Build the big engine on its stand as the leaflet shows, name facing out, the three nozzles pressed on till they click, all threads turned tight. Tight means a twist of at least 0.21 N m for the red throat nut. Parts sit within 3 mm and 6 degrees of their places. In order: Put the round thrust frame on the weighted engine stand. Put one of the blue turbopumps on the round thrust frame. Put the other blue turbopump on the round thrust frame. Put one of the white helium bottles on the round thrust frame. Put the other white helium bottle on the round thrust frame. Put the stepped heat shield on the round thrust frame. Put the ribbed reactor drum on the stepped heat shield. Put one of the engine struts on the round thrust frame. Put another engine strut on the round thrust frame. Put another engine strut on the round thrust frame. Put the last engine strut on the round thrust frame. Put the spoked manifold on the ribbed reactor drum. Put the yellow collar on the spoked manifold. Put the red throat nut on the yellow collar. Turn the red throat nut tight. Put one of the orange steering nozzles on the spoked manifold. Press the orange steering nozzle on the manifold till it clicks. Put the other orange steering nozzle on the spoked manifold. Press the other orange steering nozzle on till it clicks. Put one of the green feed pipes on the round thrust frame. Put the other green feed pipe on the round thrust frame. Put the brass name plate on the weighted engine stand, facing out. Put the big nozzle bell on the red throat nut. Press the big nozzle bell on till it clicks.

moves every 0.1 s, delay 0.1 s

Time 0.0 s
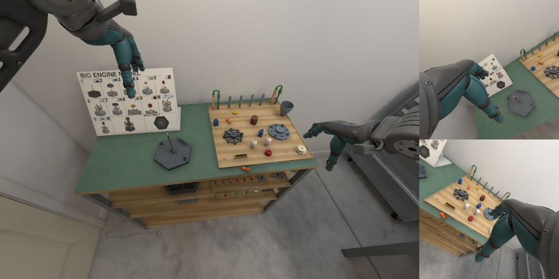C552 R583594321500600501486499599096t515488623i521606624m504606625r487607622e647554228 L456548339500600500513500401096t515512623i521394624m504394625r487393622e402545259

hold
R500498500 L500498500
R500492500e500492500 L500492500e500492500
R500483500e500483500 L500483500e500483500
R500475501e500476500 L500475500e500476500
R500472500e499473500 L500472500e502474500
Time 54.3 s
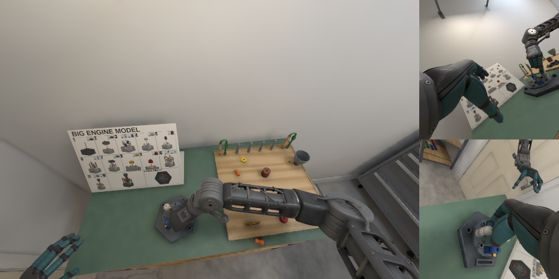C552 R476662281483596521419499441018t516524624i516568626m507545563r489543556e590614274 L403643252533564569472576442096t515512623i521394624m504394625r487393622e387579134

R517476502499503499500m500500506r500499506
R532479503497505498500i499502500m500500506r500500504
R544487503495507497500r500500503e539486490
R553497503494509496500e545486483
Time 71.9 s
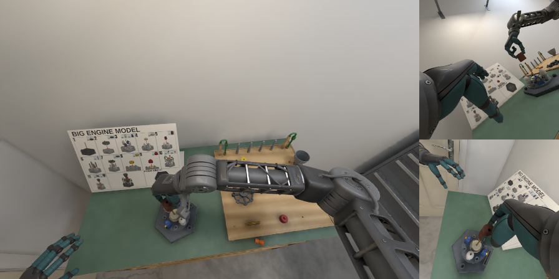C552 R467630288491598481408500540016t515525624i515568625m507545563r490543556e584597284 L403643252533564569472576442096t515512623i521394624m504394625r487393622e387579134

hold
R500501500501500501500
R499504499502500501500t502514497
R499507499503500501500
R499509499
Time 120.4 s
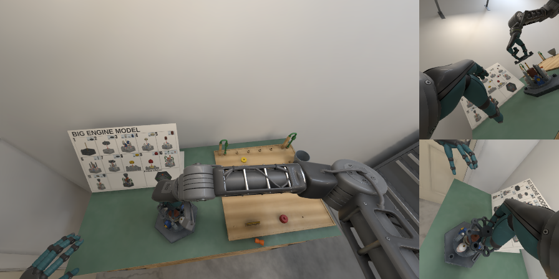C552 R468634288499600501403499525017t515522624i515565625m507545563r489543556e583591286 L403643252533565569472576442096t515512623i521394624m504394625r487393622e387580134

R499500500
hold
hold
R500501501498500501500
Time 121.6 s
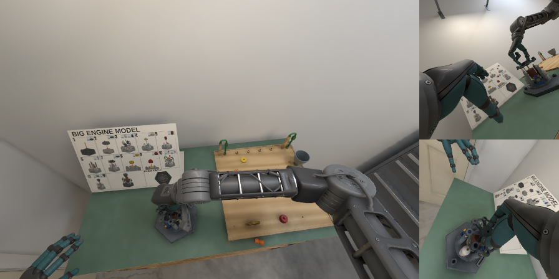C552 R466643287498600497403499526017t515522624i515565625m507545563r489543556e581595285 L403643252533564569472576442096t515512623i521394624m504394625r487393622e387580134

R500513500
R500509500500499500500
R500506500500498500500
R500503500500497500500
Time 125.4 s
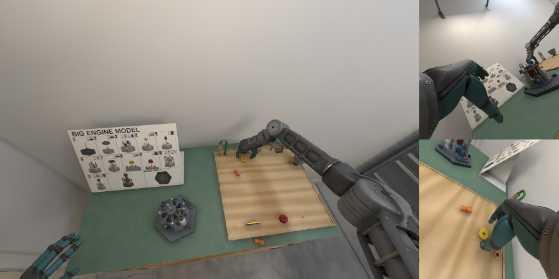C552 R546670356500600500400500505033t515513624i515580626m506544574r490540566e599600277 L403643252533564569472576442096t515512623i521394624m504394625r487393622e387580134

hold
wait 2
R500508500500500501500t500505500i500495500
R500515500
R499516500t500505500i500494500
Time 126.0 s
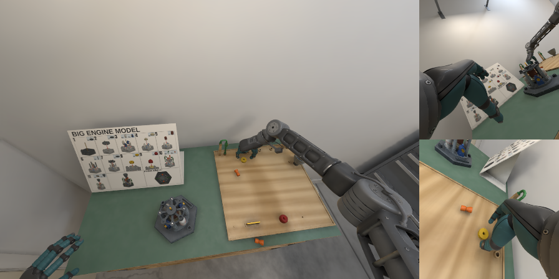C552 R546670356500600500400500505031t515514624i515579626m506544574r490540566e599601277 L403643252533564569472576442096t515512623i521394624m504394625r487393622e387580134

R499510500t500504500i500494500
R500505501t500504500i500494500
R501502500t500504500i500493500
Rt500504500i500493500
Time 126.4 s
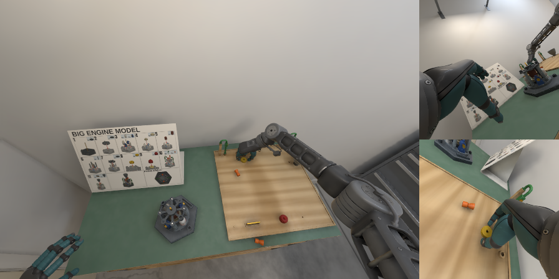C552 R546675356499600500400499505022t515520624i515572626m506543574r490540566e597603277 L403643252533564569472576442096t515512623i521394624m504394625r487393622e387580134

Rt499504500i500492499
Rt500504500i501492499
Rt500501500i501495500
Rt501505499i501493498
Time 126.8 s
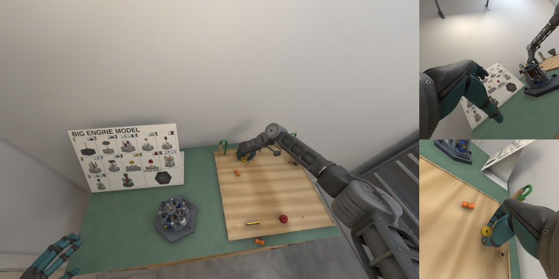C552 R546675356499600500400499505015t515524624i515566626m506543574r490540566e597603277 L403643252533564569472576442096t515512623i521394624m504394625r487393622e387580134

R501501499t501511497i502489496m500500497r500500497
R501499499t501515496i502485495
R500497500m500500497r500500497
R497490498m500500497r500500497
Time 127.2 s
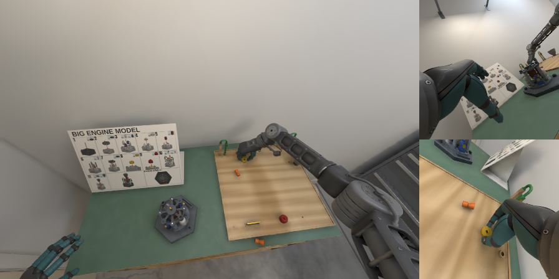C552 R546675356499600500400499505014t515525624i516564625m506544572r490540563e597603277 L403643252533564569472576442096t515512623i521394624m504394625r487393622e387580134

R492482494501501500500m500500497e515490498
R484477486501502500500m500500497r500500497
R473478476500504500500
R463479468499505500500t502514497m500500497r500501497
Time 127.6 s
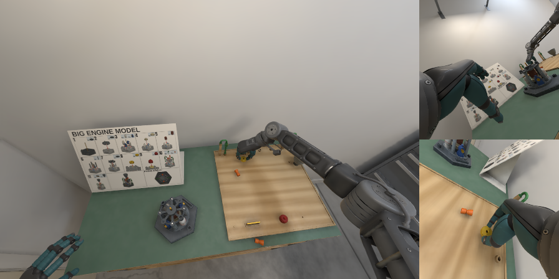C552 R543669354500600501400500506014t515525624i515564625m506544568r490540560e602600276 L403643252533564569472576442096t515512623i521394624m504394625r487393622e387580134

R459481464499505500500
R458481463500505501500m500500497r500501498
R458482462500506501500e509490498
R457481463500506501500
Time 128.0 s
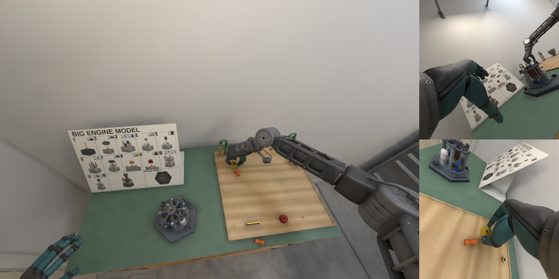C552 R527661340500600501401500513014t516525624i515564625m506544565r490541557e609597273 L403643252533564569472576442096t515512623i521394624m504394625r487393622e387580134

R458481464499506500500m500501499r500501499
R458482463499506500500
R457482463500506500500
R457482463500506500500
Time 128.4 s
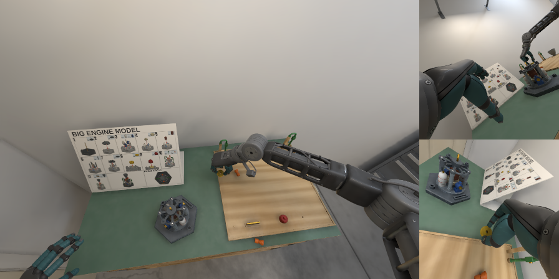C552 R510654325500600501402499521014t516525624i515564625m506545563r490542556e609593274 L403643252533564569472576442096t515512623i521394624m504394625r487393622e387580134

R457481463499505500500e483494512
R458482463499506501500e479494513
R458482464500506501500
R458482463500506500500
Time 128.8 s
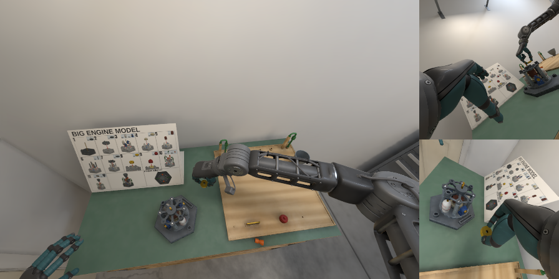C552 R493646310499600501404499529014t516525624i515564625m506545563r490542556e603591279 L403643252533564569472576442096t515512623i521394624m504394625r487393622e387579134

R457482463500505500500
R459483465500505500500
R462487467500505500500
R469492473500505500500
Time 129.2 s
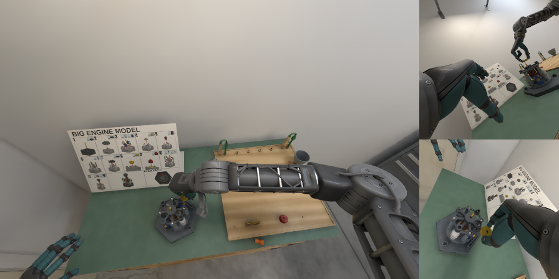C552 R476639296499600501407499536014t516525624i515564625m506545563r490542556e590591284 L403643252533565569472576442096t515512623i521394624m504394625r487393622e387580134

R480497482
R490501492
hold
hold
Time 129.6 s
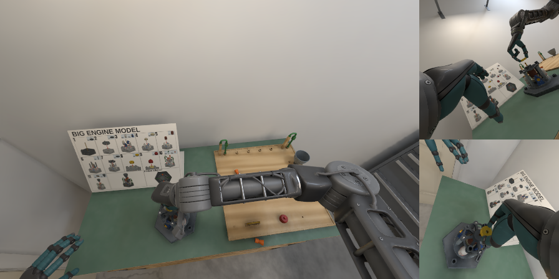C552 R467637287499600501408499540014t516525624i515564625m506545563r490542556e581592286 L403643252533564569472576442096t515512623i521394624m504394625r487393622e387579134

hold
R501500499
hold
R500500500500501500500
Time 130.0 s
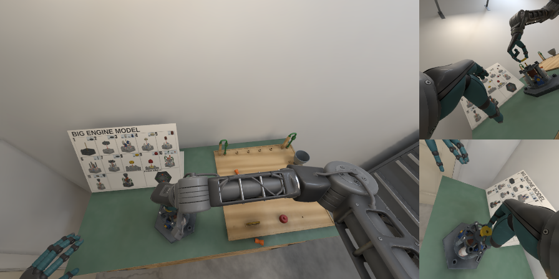C552 R467637287499600501408499540014t516525624i515564625m506545563r490542556e581592286 L403643252533564569472576442096t515512623i521394624m504394625r487393622e387579134

R499502501
R498504501501500499500
R498507500
R498509500e497501500
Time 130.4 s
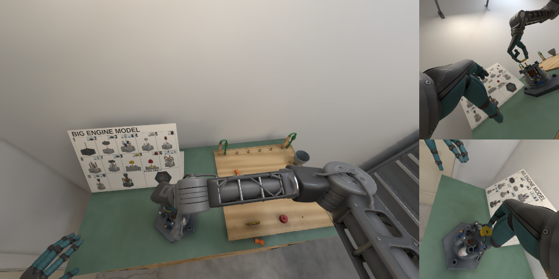C552 R467638288500600501409499540014t516525624i515564625m506545563r490542556e580593286 L403643252533564569472576442096t515512623i521394624m504394625r487393622e387579134

R499511500e499501500
R500511500
R501511500
R500510500
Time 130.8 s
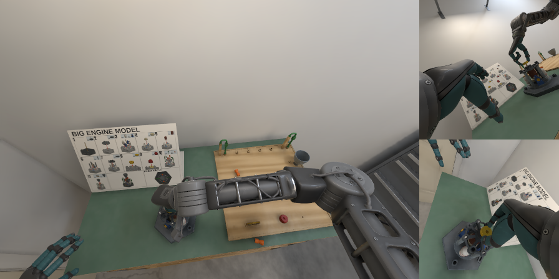C552 R466642287500600502408500540014t516525624i515564625m506545563r490542556e580593285 L403643252533564569472576442096t515512623i521394624m504394625r487393622e387579134

R500508500
R500505500
R500503500
hold
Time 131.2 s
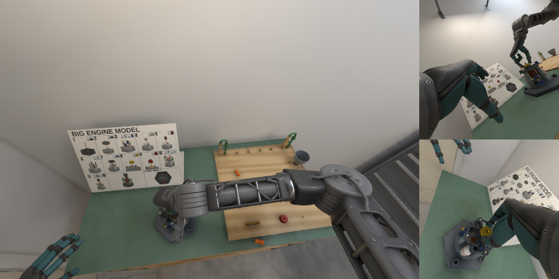C552 R466645288500600502408500540014t516525624i515564625m506545563r490542556e580595285 L403643252533564569472576442096t515512623i521394624m504394625r487393622e387579134

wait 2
R500500499t501507498i501493498
R500499499t500499500i500499500
Rt500498500i500502500
R500498500t500496500i500504500
R500495500t500490500i500512500m500500502r500499502
R502491500t500486500i500518500m500499506r500499505
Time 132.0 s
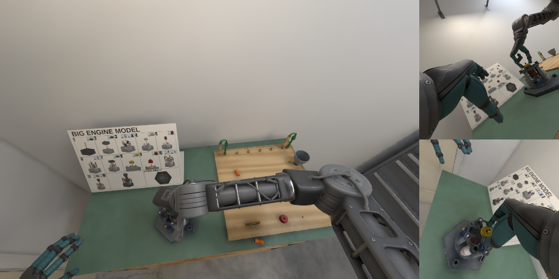C552 R466645287500600501408500540018t515522624i515567625m506545563r490542556e580595285 L403643252533564569472576442096t515512623i521394624m504394625r487393622e387579134

R508483500500498500500t500490500i500514500m500500506r500498507
R517477500500496500500m500500506
R531479500500492500500m500500505r500499505
R544488500499488500500m500499504r500500503
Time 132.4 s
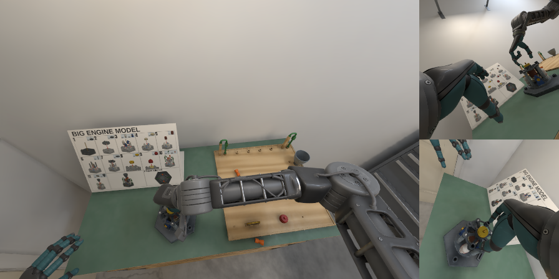C552 R469639287500600502407499538039t515510624i515584625m506544570r490540563e583592285 L403643252533564569472576442096t515512623i521394624m504394625r487393622e387579134

R552500499499486500500
R554509499499485500500r500500501e553493478
R554514498500485500500e552493474
R554515499500485500500
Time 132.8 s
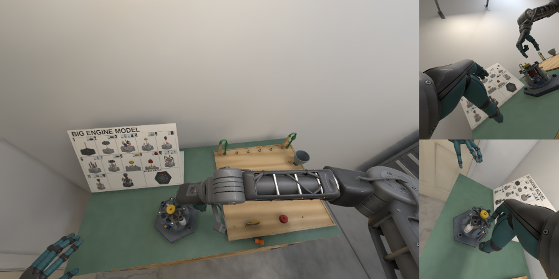C552 R489637287500600501402499521039t515509624i515584625m506543574r490540566e603589279 L403643252533564569472576442096t515512623i521394624m504394625r487393622e387579134

R554516499500485500500
R554516499499484499500
R554516499499484499500
R554515499500484500500
